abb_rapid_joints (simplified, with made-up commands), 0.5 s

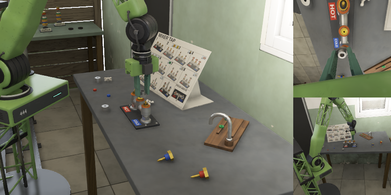R joints -7 26 127 -1 27 -143, 654 67 108, 1 0 -100, 50 86 0, 28. Torso joints 563. Base. Camera 1212 -977 616, -42 81 -40, 89 46 0
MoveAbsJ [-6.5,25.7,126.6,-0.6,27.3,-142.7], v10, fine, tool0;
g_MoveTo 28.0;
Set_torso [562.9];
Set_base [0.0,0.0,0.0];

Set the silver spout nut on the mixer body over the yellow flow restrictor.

MoveAbsJ [-10.5,25.2,129.8,0.0,24.7,-148.4], v100, fine, tool0;
g_MoveTo 17.0;
Set_base [0.0,0.1,0.0];
